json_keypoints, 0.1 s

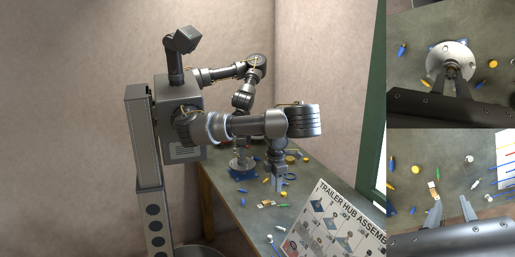R 381 -241 141, 0 0 -100, 10 -99 0, 39. L 325 91 100, 0 0 -100, 25 97 0, 21. Base. Camera -2 -1384 971, 7 90 -43, 99 -11 -9
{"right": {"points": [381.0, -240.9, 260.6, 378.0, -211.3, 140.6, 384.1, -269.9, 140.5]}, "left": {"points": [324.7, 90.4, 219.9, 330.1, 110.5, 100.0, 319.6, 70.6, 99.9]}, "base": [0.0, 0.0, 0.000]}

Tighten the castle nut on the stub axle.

{"right": {"points": [381.0, -240.7, 260.6, 378.0, -211.2, 140.7, 384.0, -269.8, 140.6]}, "left": {"points": [324.2, 90.7, 219.8, 328.7, 107.5, 99.9, 319.7, 74.4, 99.8]}, "base": [0.1, 0.0, 0.000]}
